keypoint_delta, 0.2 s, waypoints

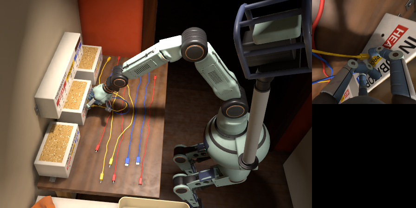R -231 1094 954, -56 82 5, -82 -57 9, 35, tips 0 28 103, 23 7 141, -23 8 141. Base. Camera 1129, 5 74 67, 100 -7 0

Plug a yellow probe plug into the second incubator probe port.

R500500500496497500505503499t500500499i494502504m505502504 B500500500
